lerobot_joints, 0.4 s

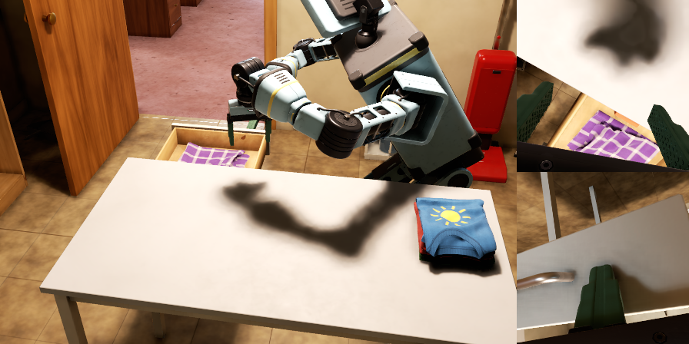R joints 84 55 -70 117 65 -32 -1, 519 -112 759, 42 71 -57, -86 51 0, 0. L joints 137 47 -84 96 101 -104 -34, 534 266 966, 0 0 -100, 100 9 0, 94. Torso joints 300. Base. Camera 603 1676 1813, -5 -82 -56, -100 7 -1
{"right_j1.pos": 83.6, "right_j2.pos": 54.9, "right_j3.pos": -70.1, "right_j4.pos": 117.3, "right_j5.pos": 64.8, "right_j6.pos": -32.4, "right_j7.pos": -0.9, "right_grip.pos": 0, "left_j1.pos": 137.1, "left_j2.pos": 47.2, "left_j3.pos": -84.4, "left_j4.pos": 95.9, "left_j5.pos": 100.5, "left_j6.pos": -104.2, "left_j7.pos": -34.4, "left_grip.pos": 86, "t1.pos": 300.0, "forward.pos": 0.0, "left.pos": 0.0, "turn_left.pos": 0.0}

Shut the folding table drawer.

{"right_j1.pos": 83.9, "right_j2.pos": 45.9, "right_j3.pos": -69.3, "right_j4.pos": 114.1, "right_j5.pos": 57.9, "right_j6.pos": -37.1, "right_j7.pos": 5.3, "right_grip.pos": 0, "left_j1.pos": 137.0, "left_j2.pos": 47.2, "left_j3.pos": -84.4, "left_j4.pos": 95.9, "left_j5.pos": 100.5, "left_j6.pos": -104.2, "left_j7.pos": -34.5, "left_grip.pos": 86, "t1.pos": 300.0, "forward.pos": 0.1, "left.pos": 0.1, "turn_left.pos": 0.0}
